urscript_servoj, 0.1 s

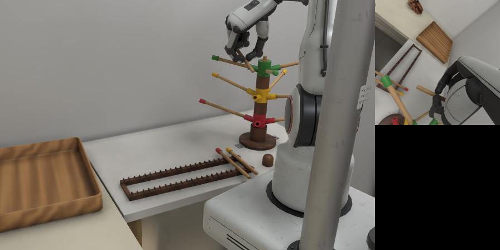R joints 44 12 97 6 96 -155, 489 -251 298, 13 -9 -99, 36 93 -4, 0, tips 25 53 155, 27 78 157, 9 64 89, -14 61 80, -32 59 73. Torso joints 539. Base. Camera -327 658 617, 70 -59 -40, -64 -77 2
servoj([0.7748, 0.2150, 1.6996, 0.1093, 1.6802, -2.7082])
rq_move(255)
set_thumb([0.025, 0.053, 0.155])
set_index([0.027, 0.078, 0.157])
set_middle([0.009, 0.064, 0.089])
set_ring([-0.014, 0.061, 0.080])
set_little([-0.032, 0.059, 0.073])
set_torso([0.539])
set_base([0.000, 0.000, 0.0000])

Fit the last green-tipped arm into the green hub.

servoj([0.8116, 0.3325, 1.5151, 0.1192, 1.7416, -2.5497])
set_thumb([0.026, 0.062, 0.150])
set_index([0.028, 0.069, 0.152])
set_middle([0.009, 0.064, 0.090])
set_ring([-0.015, 0.060, 0.080])
set_little([-0.031, 0.059, 0.073])
